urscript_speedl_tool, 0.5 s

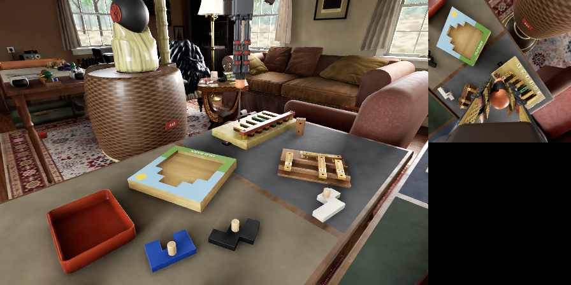R 72 90 715, 1 100 0, -11 0 99, 35. Camera 348, -1 43 90, 100 1 0

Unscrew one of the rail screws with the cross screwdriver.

speedl(in_tool([-0.009, -0.009, 0.016, 0.00, 0.00, 0.55]), a=5)
rq_move(204)
